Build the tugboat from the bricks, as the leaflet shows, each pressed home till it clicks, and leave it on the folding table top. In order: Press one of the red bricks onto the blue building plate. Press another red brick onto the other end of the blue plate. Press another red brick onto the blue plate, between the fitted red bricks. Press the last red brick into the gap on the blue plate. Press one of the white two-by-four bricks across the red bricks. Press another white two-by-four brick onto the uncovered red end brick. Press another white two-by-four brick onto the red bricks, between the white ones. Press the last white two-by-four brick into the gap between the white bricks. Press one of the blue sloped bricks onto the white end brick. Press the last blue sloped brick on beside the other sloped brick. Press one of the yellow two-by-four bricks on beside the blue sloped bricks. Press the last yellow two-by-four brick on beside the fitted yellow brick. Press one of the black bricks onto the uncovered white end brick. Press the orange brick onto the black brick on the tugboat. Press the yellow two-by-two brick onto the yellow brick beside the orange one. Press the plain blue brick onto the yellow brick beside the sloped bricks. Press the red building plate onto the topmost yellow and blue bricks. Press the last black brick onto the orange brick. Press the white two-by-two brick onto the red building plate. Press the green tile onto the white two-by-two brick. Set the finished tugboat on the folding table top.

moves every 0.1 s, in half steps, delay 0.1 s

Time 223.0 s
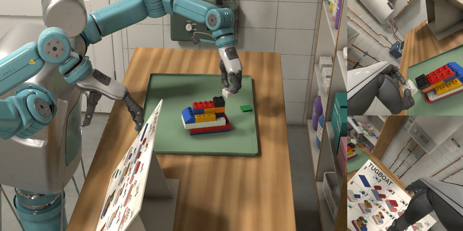C534 R465683521500600500600500492096t515488623i521606624m504606625e380668503 L538729635501600500464501593008t518469606i518438608m506456566e482684711

L416496472500534500500e492496517
L427510477500530502500i501504498m500500499
L448520484500522502500t500497499m500500498
L473524492500512502500t500498499
L491514496
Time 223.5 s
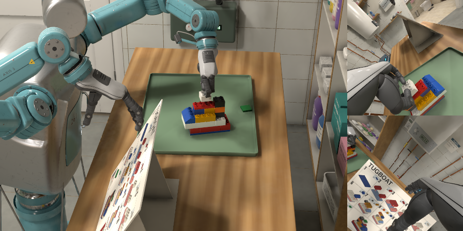C534 R465683521500600500600500492096t515488623i521606624m504606625e380668503 L522731630501600500485500599008t518469606i518438608m506456565e481685714

hold
hold
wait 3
Lt499497498m500499499
hold
Li501505498
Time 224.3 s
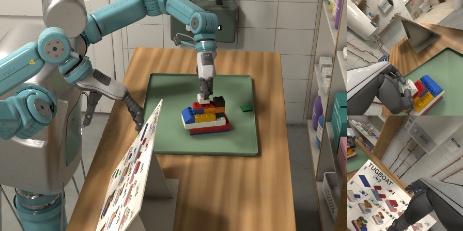C534 R466683521500600500600500492096t515488623i521606624m504606625e380668503 L521732630500600499486501599008t518469607i518438608m506456564e481686714

Lm500500499
L500502500t500497498
L500508500502500499500
L500512500504500499500
L500510500
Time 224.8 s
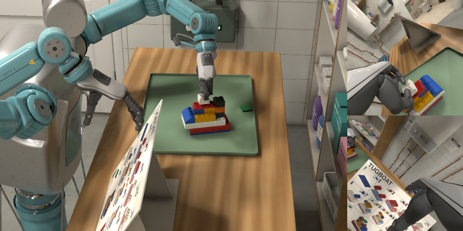C534 R466683521500600500600500492096t515488623i521606624m504606625e380668503 L521733630501600500486500599008t518469606i518438608m506455563e481686714

L500508500
L502510500498500501500t500496498i501506497
L501516502
L501524502496500501500
L501528502496500501500
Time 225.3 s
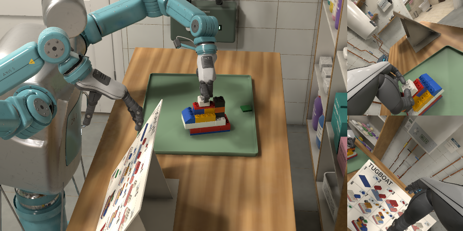C534 R465683521500600500600500492096t515488623i521606624m504606625e380668503 L522735630500600499486501599008t518469606i518437608m506455563e481688714

L501526502496500501500
hold
L501524502506502501500
L502520500510502502500
L502514500506500501500
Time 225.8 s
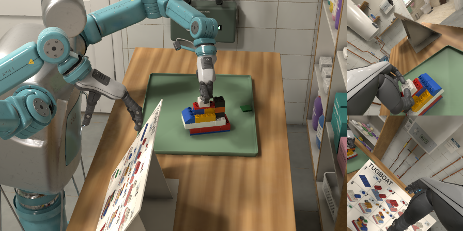C534 R465683521500600500600500492096t515488623i521606624m504606625e380668503 L522736630501600497486503599008t518469605i518437607m506455563e481689715

L500506500e498494500
L500500500e499490498
L500498500500500498500
L500498500
hold
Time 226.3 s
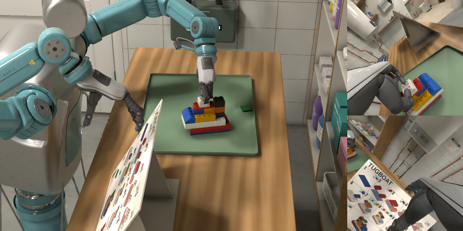C534 R466683520500600500600500492096t515488623i521606624m504606625e380668503 L522736630501600500486501599008t518469606i518438607m506455563e481687714

Lt500498499i500503499
Lt500499499m500500501
Li500501499
Lt501500500i501500500m500500499
Lt500501500i500499500m500500499
Lt500502500i500498500
Lt499503501i499497500
Lt499507501i499494500m500501504
Lt499506500i499493500m500502507
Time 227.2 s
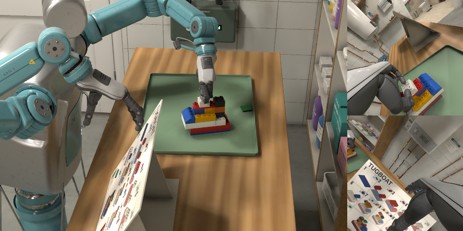C534 R466683521500600500600500492096t515488623i521606624m504606625e380668503 L522736630501600499486501599010t518471607i518436608m506455563e481687714

Lm500502508
Lm500500506
Lm500499505
L505492503
L514474511
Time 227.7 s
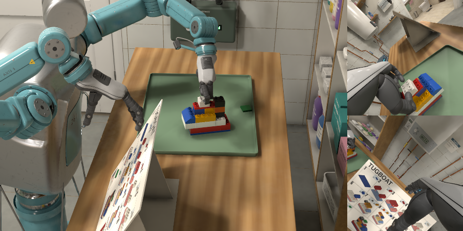C534 R466683521500600500600500492096t515488623i521606624m504606625e380668503 L522736630501600500486501599019t517477607i517429608m506456573e481687714

L535474527500498500500m500500501
L561492545500496500500
L577512557500496502500
L580528560501496502500e511524486
L577540557502494500500
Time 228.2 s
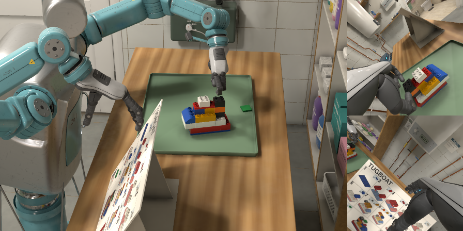C534 R466683521500600500600500492096t515488623i521606624m504606625e380668503 L535734641500600499484501599019t517477607i517429608m506456574e483691713

L573550554
L569558554500496498500
L570558552500496498500
L558554543
L536546529502498500500
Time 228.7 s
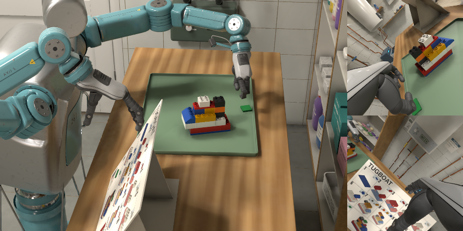C534 R466683521500600500600500492096t515488623i521606624m504606625e380668503 L554747655500600499480501598019t517477607i517429608m506456574e488701704

L519532517
L509514506500498498500
hold
hold
hold
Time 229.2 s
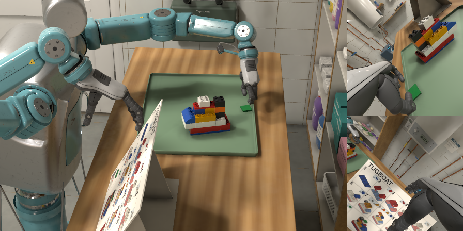C534 R466683521500600500600500492096t515488623i521606624m504606625e380668503 L558753658500600500479500598019t517477607i517429608m506456574e488704702

hold
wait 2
L500526500
L498548500500498500500
L498546500
L500528500
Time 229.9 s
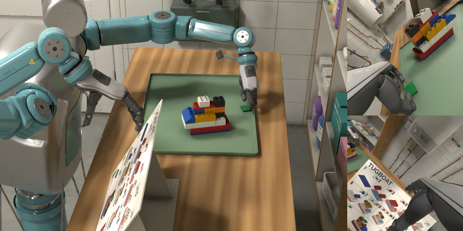C534 R466683521500600500600500492096t515488623i521606624m504606625e380668503 L558760658500600500478500598019t517477607i517429608m506456574e488708702

L500518500
L500512500
hold
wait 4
Lt501495500i501505500
hold
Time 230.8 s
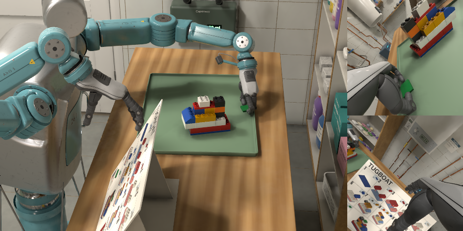C534 R466683521500600500600500492096t515488623i521606624m504606625e380668503 L558763658500600500478500598019t517477607i517429608m506456574e488709702

Li500505500
Lt500501499i500501499
Lt499499498i500503498m500500499
Lt500498498m500500497
Lt500497499
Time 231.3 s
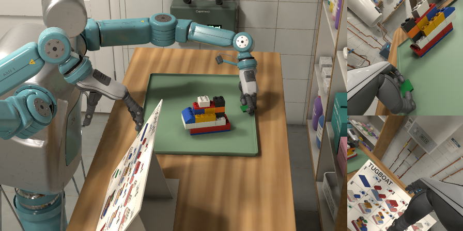C534 R466683521500600500600500492096t515488623i521606624m504606625e380668503 L558763658500600500478500598016t517475606i517433607m506456574e488709702

Lt500496499i500504499m500500497
Lt500496499i501505499m500500497
Lt500495499i501506499m500500497
L500498500t500494498i501506498m500500497
L500492502
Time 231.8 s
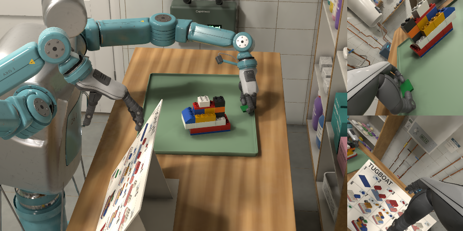C534 R466683521500600500600500492096t515488623i521606624m504606625e380668503 L558762658500600500478500598015t517475607i517433608m506456569e488709702

L496478501m500500497e500480508
L487460493
L472444479500502502500
L453434462m500500497
L439428453500504502500
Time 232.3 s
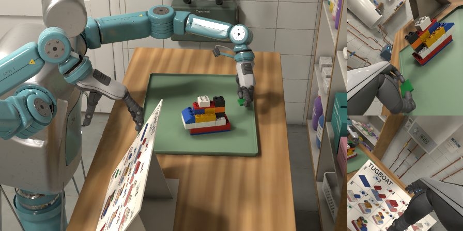C534 R466683521500600500600500492096t515488623i521606624m504606625e380668503 L552751654500600500479500598015t517475607i517433608m506456565e486701708

L434426449e482448531
L434428449500502502500m500499499e485448519
L432432447499504504500e487454509
L428446442e488464507
L422466438497504503500e490472506
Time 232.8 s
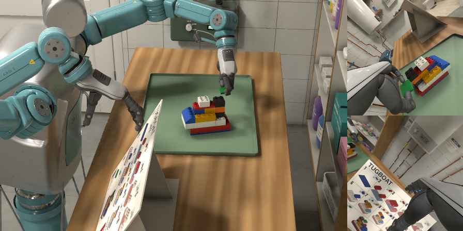C534 R466683521500600500600500492096t515488623i521606624m504606625e380668503 L536734641498600500482500598016t517475607i517433608m506455563e483691713

L427484444497504503500e493480503
L446500458e496488501
L469506476500502502500
L486504489
hold
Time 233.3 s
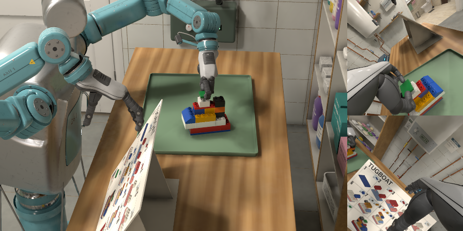C534 R466683521500600500600500492096t515488623i521606624m504606625e380668503 L522732630497600499484500599016t517475607i517433608m506455563e481686713

L500500500
hold
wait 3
L500506502500498500500
L500512502
L500514502
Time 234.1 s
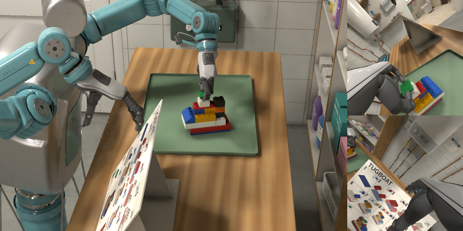C534 R466683521500600500600500492096t515488623i521606624m504606625e380668503 L521732630497600499483500599016t517475607i517433608m506455563e481686713

L500510500
L500506500
hold
hold
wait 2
L500506500t501489496i502511495m500500501
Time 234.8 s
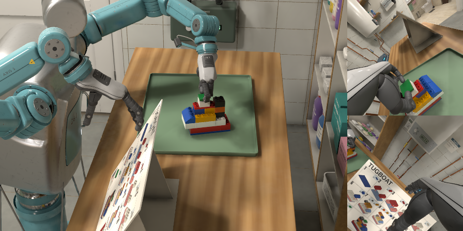C534 R465683521500600500600500492096t515488623i521606624m504606625e380668503 L521734630497600499483500599016t517475607i517432608m506455563e481687714

L500512500498500500500t501483493i503516492
L502518500t501481492i503518491
L501524502498500501500
L501526502496500501500t502481492m500500499
L501528502
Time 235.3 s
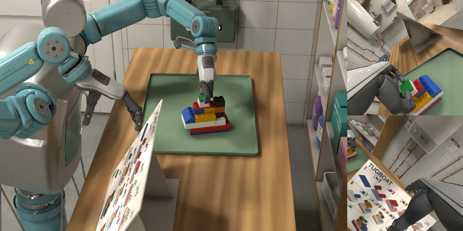C534 R465683521500600500600500492096t515488623i521606624m504606625e380668503 L521735630497600496483503598016t517475606i517432607m506455564e481688715

L501528502503500503500
L502522500509500504500
L502514500
L500506500506500501500
L500506500
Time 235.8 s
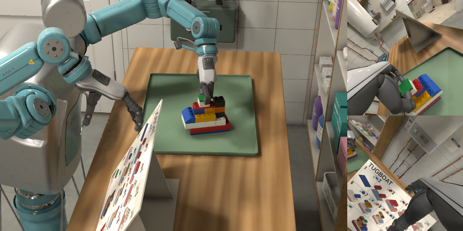C534 R465683521500600500600500492096t515488623i521606624m504606625e380668503 L521736630496600499483500599016t518475606i517432607m506455563e482689714

L500506500
hold
hold
L500500500500500500500
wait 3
Lt500488495i502512495
Lt500498499i500502499
Lt500501500i500499500
Lt500502500i500498500
Lt500503500i500498500
Lt500503500i500497500
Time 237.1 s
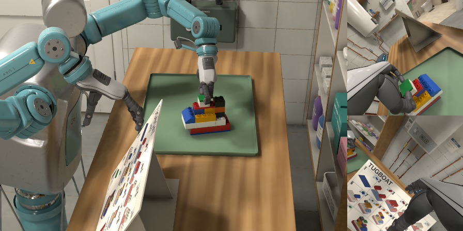C534 R465683521500600500600500492096t515488623i521606624m504606625e380668503 L521736630496600500483499599018t518476606i517431608m506455563e482688714

Lt499504500i499496500
Lm500501502
Lt499501500m500501506
hold
L504502501500500498500m500500506
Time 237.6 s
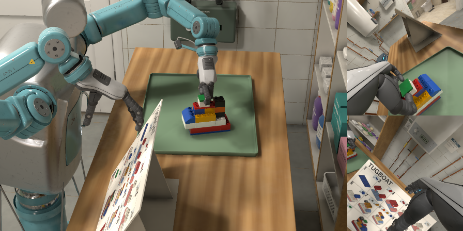C534 R466683521500600500600500492096t515488623i521606624m504606625e380668503 L521736630496600500483499599023t517480606i516427608m506456565e482688714

L508508500499500496500m500500506
L510510500499500494500m500500505
L508508502m500500504
L502502500
hold
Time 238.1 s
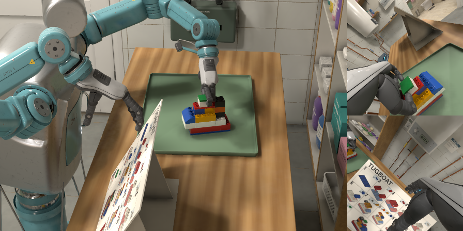C534 R466683521500600500600500492096t515488623i521606624m504606625e380668503 L523738630500600500483500599023t517479606i516427608m506456574e482689714

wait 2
Lt500495500i500504500
Li500505500
hold
Lt500502500i501505500
Li501505500
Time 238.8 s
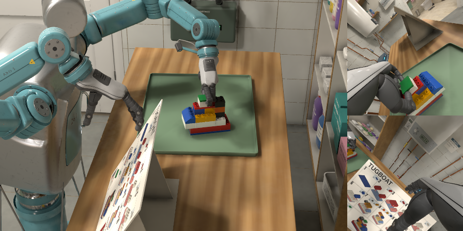C534 R466683521500600500600500492096t515488623i521606624m504606625e380668503 L523738630500600500483500599017t517476607i517431608m506456574e482689714

Lt500499499i500503499m500500499
Lt501493498i501505497m500500497
Lt501488497i501507496
Lm500500497
Lt501489497i502511496m500500497
